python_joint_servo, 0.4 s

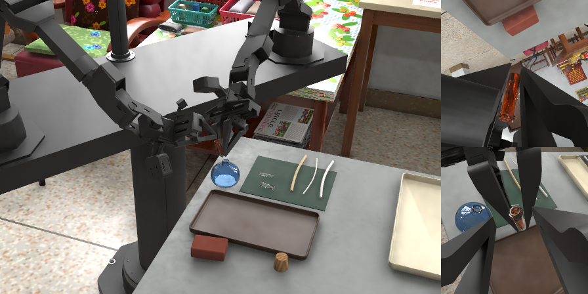R joints 25 22 105 79 47 27, 451 -128 171, 11 85 -52, 81 23 55, 32. L joints 55 45 69 155 -9 166, 468 -99 137, 53 -66 -53, 81 20 56, 9. Camera 1328 -737 860, -67 49 -55, 58 81 2
right.servo_j([0.431, 0.377, 1.840, 1.379, 0.828, 0.466])
right.gripper.move(0.032)
left.servo_j([0.967, 0.787, 1.211, 2.699, -0.149, 2.898])
left.gripper.move(0.009)

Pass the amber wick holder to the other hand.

right.servo_j([0.452, 0.409, 1.808, 1.377, 0.809, 0.460])
left.gripper.move(0.004)
